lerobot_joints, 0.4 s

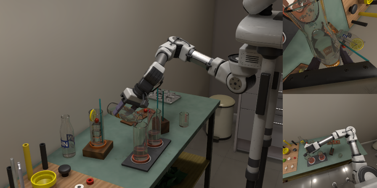R joints 13 106 -88 118 -113 80 -40, 654 368 1032, 57 24 -79, 35 80 50, 56. Torso joints 652. Base. Camera -78 1536 1701, 44 -81 -39, -88 -47 -1
{"j1.pos": 12.8, "j2.pos": 106.4, "j3.pos": -88.0, "j4.pos": 118.0, "j5.pos": -113.0, "j6.pos": 80.4, "j7.pos": -39.6, "grip.pos": 51, "t1.pos": 651.7, "forward.pos": 0.0, "left.pos": 0.0, "turn_left.pos": 0.0}

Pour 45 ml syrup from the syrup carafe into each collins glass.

{"j1.pos": 11.7, "j2.pos": 108.6, "j3.pos": -89.0, "j4.pos": 119.5, "j5.pos": -116.0, "j6.pos": 82.3, "j7.pos": -37.9, "grip.pos": 42, "t1.pos": 651.8, "forward.pos": 0.0, "left.pos": 0.1, "turn_left.pos": 0.0}
